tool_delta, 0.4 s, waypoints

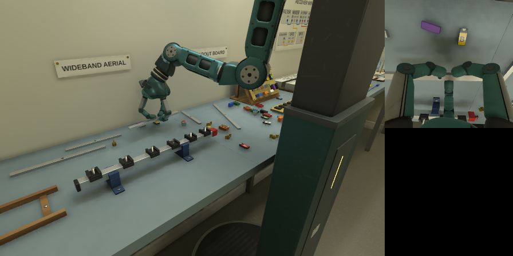R -128 322 738, 0 100 0, 97 0 24, 16, tips 0 -14 134, 12 7 133, -17 10 135. Base. Camera 368, 0 44 90, 100 0 0

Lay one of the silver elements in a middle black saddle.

R427483467499499443485t500502498i493496495m511494494 B500500500
